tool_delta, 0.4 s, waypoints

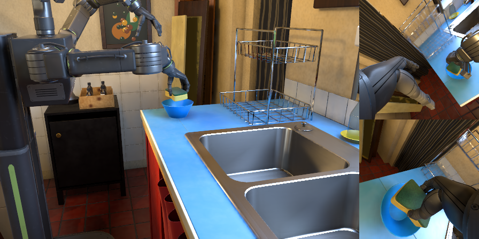R -15 311 1306, 0 100 0, 82 0 57, 49, tips 14 8 105, 17 69 105, 3 70 106, -11 66 102, -23 66 91. L -137 72 1405, 0 100 0, -97 0 -24, 81, tips 13 10 103, 18 -89 104, 3 -90 105, -11 -90 102, -24 -88 86. Camera 417, 0 32 95, 100 1 0

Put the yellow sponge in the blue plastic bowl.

R499502516500500500484t499506500i500498500m500499500r501498500l500500500 L500500500500500500500
